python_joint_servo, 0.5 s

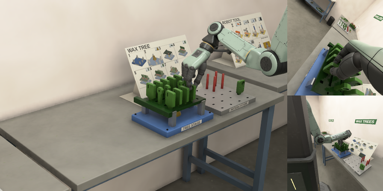R joints 74 13 90 42 -102 -88, 338 -392 149, 9 -2 -100, 92 38 7, 1, tips 19 43 148, 22 71 150, 8 54 76, -14 51 68. Torso joints 824. Base. Camera 1071 1332 863, -26 -89 -38, -96 28 2
arm.servo_j([1.289, 0.231, 1.575, 0.740, -1.776, -1.531])
arm.gripper.move(0.001)
arm.move_thumb(0.019, 0.043, 0.148)
arm.move_index(0.022, 0.071, 0.150)
arm.move_middle(0.008, 0.054, 0.076)
arm.move_ring(-0.014, 0.051, 0.068)
torso.move(0.824)
base.move(0.000, 0.000, 0.000)

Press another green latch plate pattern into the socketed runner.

arm.servo_j([1.285, 0.234, 1.531, 0.733, -1.744, -1.556])
arm.gripper.move(0.000)
arm.move_thumb(0.023, 0.072, 0.136)
arm.move_index(0.026, 0.043, 0.138)
arm.move_middle(0.008, 0.053, 0.076)
arm.move_ring(-0.014, 0.052, 0.067)
